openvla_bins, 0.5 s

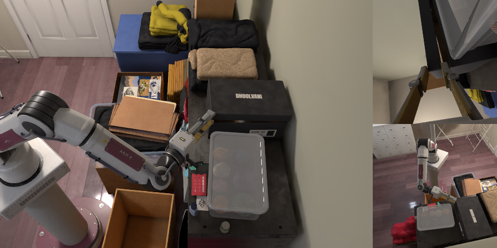R 74 -16 1045, 59 -62 52, -4 62 78, 30. Camera 1958, 0 -58 -81

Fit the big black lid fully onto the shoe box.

124 134 130 128 128 128 43
